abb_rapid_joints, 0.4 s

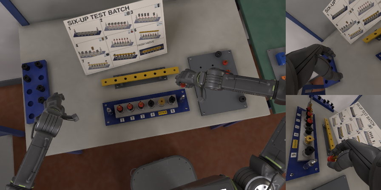R joints 110 57 -124 115 79 -35 21, 501 -173 113, -1 -1 -100, 74 67 -1, 15, tips 12 26 104, 20 52 105, 5 54 105, -8 36 47, -19 35 43. L joints 104 72 -103 109 69 -60 43, 543 330 183, 0 0 -100, -100 0 0, 52, tips 12 -7 104, 20 -72 105, 5 -72 105, -8 -34 55, -18 -33 50. Torso joints 749. Base. Camera 246 88 1170, 24 -7 -97, -30 -95 0
T_ROB_R: MoveAbsJ [109.5,56.5,-123.7,114.9,79.3,-35.1,20.8], vmax, fine, tool0;
T_ROB_R: g_MoveTo 14.6;
T_ROB_R: Set_thumb [12.2,25.8,103.8];
T_ROB_R: Set_index [19.5,52.4,104.9];
T_ROB_R: Set_middle [5.3,53.6,104.6];
T_ROB_R: Set_ring [-8.2,35.9,46.9];
T_ROB_R: Set_little [-18.5,35.2,42.7];
T_ROB_L: MoveAbsJ [103.5,71.7,-102.8,108.7,69.4,-59.8,43.4], vmax, fine, tool0;
T_ROB_L: g_MoveTo 52.3;
T_ROB_L: Set_thumb [12.4,-6.8,104.4];
T_ROB_L: Set_index [20.1,-71.7,105.4];
T_ROB_L: Set_middle [5.3,-71.6,105.0];
T_ROB_L: Set_ring [-8.0,-34.1,55.0];
T_ROB_L: Set_little [-17.5,-32.7,50.1];
Set_torso [749.0];
Set_base [0.0,0.0,0.0];

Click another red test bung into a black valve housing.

T_ROB_R: MoveAbsJ [103.9,38.8,-117.6,117.2,61.2,-40.6,51.4], vmax, fine, tool0;
T_ROB_R: g_MoveTo 0.0;
T_ROB_R: Set_thumb [15.4,49.9,93.8];
T_ROB_R: Set_index [18.0,40.8,100.8];
T_ROB_R: Set_middle [4.9,42.1,99.6];
T_ROB_R: Set_ring [-8.3,35.5,47.1];
T_ROB_R: Set_little [-18.1,34.9,42.7];
T_ROB_L: MoveAbsJ [103.6,71.7,-102.7,108.8,69.6,-59.9,43.3], vmax, fine, tool0;
T_ROB_L: g_MoveTo 52.4;
T_ROB_L: Set_thumb [12.5,-6.8,104.4];
T_ROB_L: Set_index [20.1,-71.8,105.4];
T_ROB_L: Set_middle [5.2,-71.8,105.1];
T_ROB_L: Set_ring [-8.1,-34.2,54.9];
T_ROB_L: Set_little [-17.3,-32.6,50.1];
Set_torso [748.1];
Set_base [0.0,0.2,0.0];
